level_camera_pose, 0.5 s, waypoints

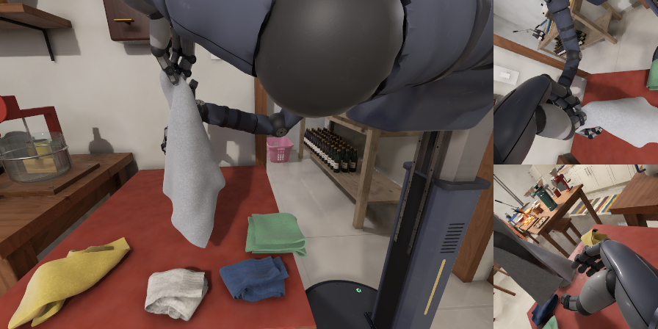R -157 154 566, 51 34 -79, -86 10 -51, 44, tips 15 17 125, 21 76 126, 4 77 125, -13 77 121, -28 79 109. L -131 -11 437, -18 93 32, -67 12 -73, 0, tips 21 -44 122, 21 -59 126, 4 -55 125, -12 -52 121, -28 -53 109. Base. Camera 1161, -1 35 94, 100 3 0
R461538392551534421414510449044t500500500i500500500m500500500r500500500l500500500 L467497359482593532433512427000t500500500i500500500m500500500r500500500l500500500 B500500500

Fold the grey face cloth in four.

R462544400536524410407504464048t500498500i500502500m500502500r500502500l500503500 L463492360485595527454517413000t497488495i499514495m500504498
